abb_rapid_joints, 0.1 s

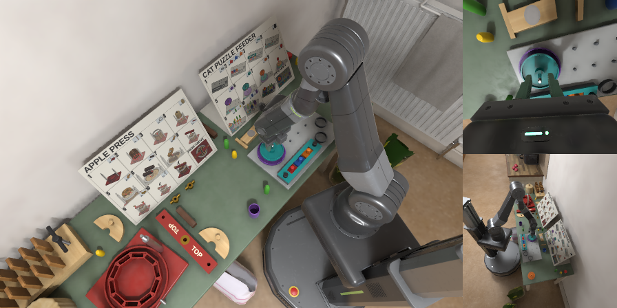R joints -29 41 112 0 27 14, 407 121 83, 0 0 -100, 26 -96 0, 33. Torso joints 434. Base. Camera -38 448 1068, 43 -15 -89, -39 -92 -3
MoveAbsJ [-29.3,41.1,112.4,0.0,26.7,14.0], vmax, fine, tool0;
g_MoveTo 32.8;
Set_torso [434.3];
Set_base [0.0,0.0,0.0];

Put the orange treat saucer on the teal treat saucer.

MoveAbsJ [-27.7,36.3,111.9,0.0,32.1,12.4], vmax, fine, tool0;
g_MoveTo 35.8;
